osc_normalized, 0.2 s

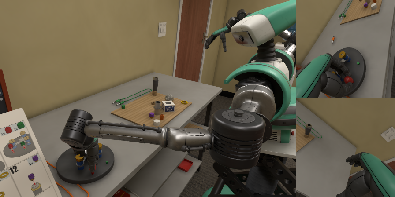R 395 -376 300, 0 0 -100, 100 0 0, 96, tips 15 -12 123, 21 106 124, 4 106 125, -13 107 122, -28 104 102. L 422 580 59, 0 0 -100, -73 69 0, 12, tips 15 -30 124, 24 -56 126, 6 -58 125, -10 -42 56, -22 -42 51. Base. Camera 21 890 496, 51 -76 -40, -82 -57 4

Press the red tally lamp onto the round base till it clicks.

[0.000, 0.000, 0.000, 0.000, 0.000, 0.000, -1.00, 0.000, 0.000, 0.000, 0.000, 0.000, 0.000, 0.000, 0.000, 0.000, 0.000, 0.000, 0.000, 0.000, 0.000, 0.000, 0.011, 0.000, -0.025, 0.000, 0.000, 0.000, 1.00, 0.000, 0.000, 0.000, 0.000, 0.000, 0.000, 0.000, 0.000, 0.000, 0.000, 0.000, 0.000, 0.000, 0.000, 0.000, 0.000, 0.000, 0.000]
